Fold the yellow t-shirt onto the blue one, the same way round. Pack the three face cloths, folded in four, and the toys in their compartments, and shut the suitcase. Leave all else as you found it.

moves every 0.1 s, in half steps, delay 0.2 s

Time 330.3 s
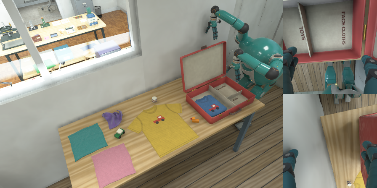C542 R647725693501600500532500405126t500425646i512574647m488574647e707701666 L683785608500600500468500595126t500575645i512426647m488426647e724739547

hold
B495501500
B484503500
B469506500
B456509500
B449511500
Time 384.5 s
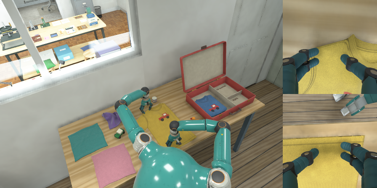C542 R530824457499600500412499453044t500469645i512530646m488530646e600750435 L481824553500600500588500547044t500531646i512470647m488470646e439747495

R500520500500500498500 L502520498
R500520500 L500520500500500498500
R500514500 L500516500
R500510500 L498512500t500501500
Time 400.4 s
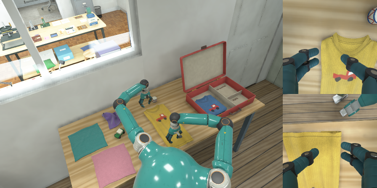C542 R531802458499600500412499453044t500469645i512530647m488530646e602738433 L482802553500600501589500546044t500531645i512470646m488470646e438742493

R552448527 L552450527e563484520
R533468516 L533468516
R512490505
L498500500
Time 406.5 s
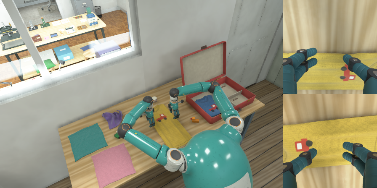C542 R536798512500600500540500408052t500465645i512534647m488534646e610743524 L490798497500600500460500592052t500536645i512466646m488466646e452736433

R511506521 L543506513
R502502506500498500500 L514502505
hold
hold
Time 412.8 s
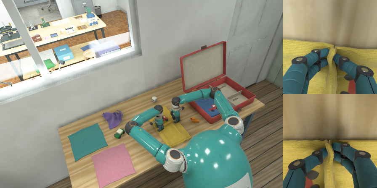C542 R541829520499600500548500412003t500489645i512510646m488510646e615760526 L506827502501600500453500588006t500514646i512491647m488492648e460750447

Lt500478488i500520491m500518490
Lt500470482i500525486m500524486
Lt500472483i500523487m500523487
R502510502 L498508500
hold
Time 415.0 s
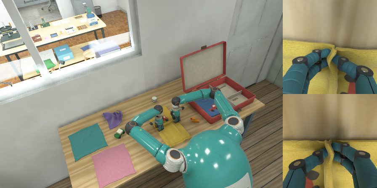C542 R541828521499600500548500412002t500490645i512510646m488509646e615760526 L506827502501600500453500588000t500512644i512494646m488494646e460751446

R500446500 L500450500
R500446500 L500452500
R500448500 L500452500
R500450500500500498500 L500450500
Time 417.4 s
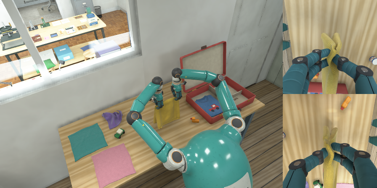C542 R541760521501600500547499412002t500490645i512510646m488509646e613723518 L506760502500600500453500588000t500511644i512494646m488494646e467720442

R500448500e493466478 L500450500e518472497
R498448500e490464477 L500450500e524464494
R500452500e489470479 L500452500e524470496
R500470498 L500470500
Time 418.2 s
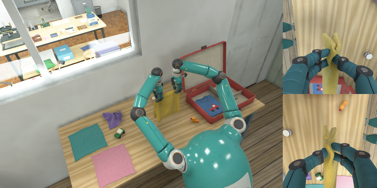C542 R541743521500600500547500412002t500490645i512510646m488509646e610710510 L506743502500600500453500588000t500511644i512494646m488494646e474711441

hold
hold
hold
hold
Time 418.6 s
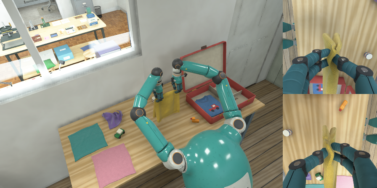C542 R541743521500600500547500412002t500490645i512510646m488509646e610710511 L506743502500600500453500588000t500511644i512494646m488494646e474711441

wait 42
B500497500
B500494500
B500491500
B500488500
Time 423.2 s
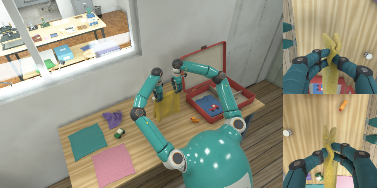C542 R541743521501600500547500412002t500490645i512510646m488509646e611710511 L506743502500600500453500588000t500511644i512494646m488494646e474711441

B500485500
B500483500
L502500502 B500480500
B500477500
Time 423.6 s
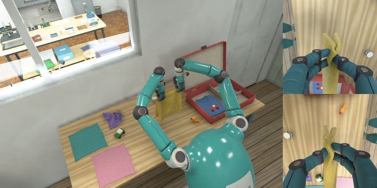C542 R546743524501600500547500412002t500490645i512510646m488509646e615710513 L510743505500600500453500588000t500511644i512494646m488494646e479711443

B500475500
B500473500
B500471500
B500469500
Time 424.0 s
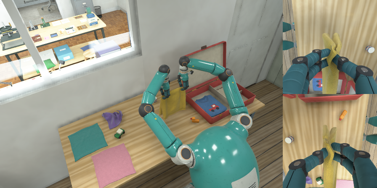C542 R555743528500600500547500412002t500490645i512510646m488509646e624710518 L519743510500600500453500588000t500511644i512494646m488494646e487711448

B501467500
B501466500
B500464500
B500463500
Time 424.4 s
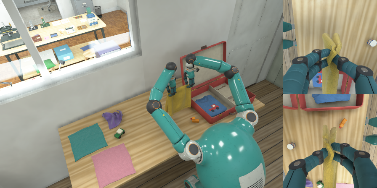C542 R567743535500600500547500412002t500490645i512510646m488509646e636710524 L532743516500600500453500588000t500511644i512494646m488494646e500711454

B500462500
B500462500
B500462500
B500462500
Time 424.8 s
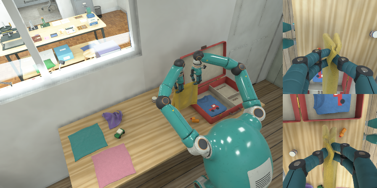C542 R581743542500600500547500412002t500490645i512510646m488509646e651710532 L546743524500600500453500588000t500511644i512494646m488494646e514711462

B500462500
B500462500
B501462500
B501463500
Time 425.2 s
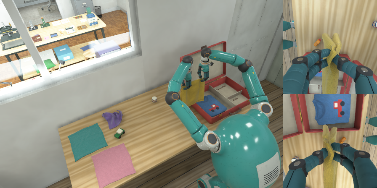C542 R596743550500600500547500412002t500490645i512510646m488509646e666710539 L561743531500600500453500588000t500511644i512494646m488494646e529711470

B500464500
B500465500
B500467500
B500469500
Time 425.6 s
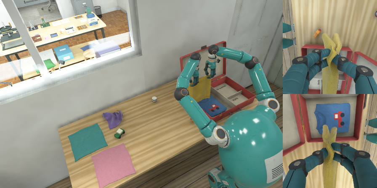C542 R613743559500600500547499412002t500490645i512510646m488509646e684710549 L578743540500600500453500588000t500511644i512494646m488494646e547711479

B500471500
B500472500
B500474500
B500477500
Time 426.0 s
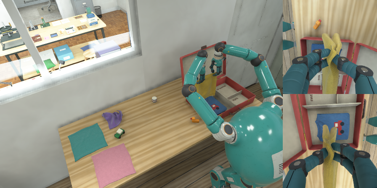C542 R625743565500600500547500412002t500490645i512510646m488509646e696710555 L590743547500600500453500588000t500511644i512494646m488494646e559711485

B500480500
B500483500
B500485500
B500488500
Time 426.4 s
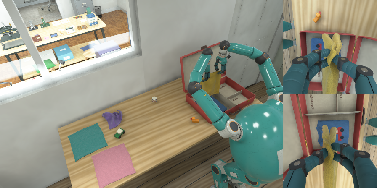C542 R633743570500600500547500412002t500490645i512510646m488509646e702710559 L598743551500600500453500588000t500511644i512494646m488494646e566711489

B500491500
B501494500
B501497500
hold
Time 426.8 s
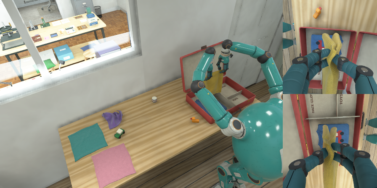C542 R638743572500600500547500412002t500490645i512510646m488509646e707710561 L603743553500600500453500588000t500511644i512494646m488494646e571711491

hold
hold
hold
hold
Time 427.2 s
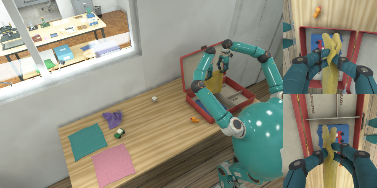C542 R638743573500600500547500412002t500490645i512510646m488509646e708710562 L603743554500600500453500588000t500511644i512494646m488494646e571711492

hold
hold
hold
hold
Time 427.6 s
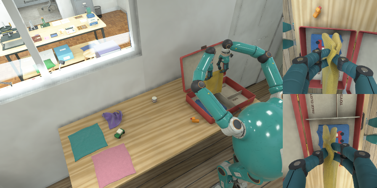C542 R638743573500600500547500412002t500490645i512510646m488509646e708710562 L603743554500600500453500588000t500511644i512494646m488494646e571711492

hold
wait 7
R495502518 L495502518
R490506537 L490504537
R489510545 L489510545
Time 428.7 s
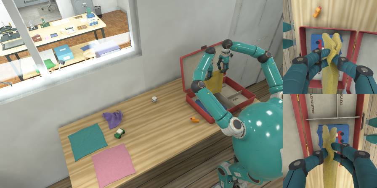C542 R638743573500600500547500412002t500490645i512510646m488509646e708710562 L603743554500600500453500588000t500511644i512494646m488494646e571711492

R491512543 L489512541
R490512537 L488512537
R490514535 L490514535
R490518533 L490518533
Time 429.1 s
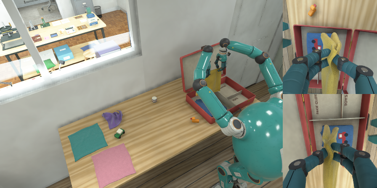C542 R636745581500600499547499412002t500490645i512510646m488509646e704712562 L601745562500600499453501588000t500511644i512494646m488494646e576713498

R490520531 L490520531
R490518527 L488518527
R488520525 L488520525
R487524523502500500500 L489524523
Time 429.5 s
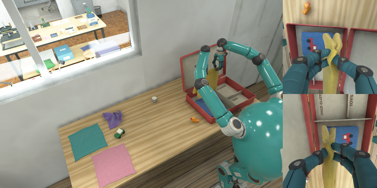C542 R634749589500600499547499412002t500490645i512510646m488509646e699715563 L599749570500600499453501588000t500511644i512494646m488494646e580716502

R489526521 L489526521
R491530519 L491530519
R491534519 L491534517
R493536516 L491536517
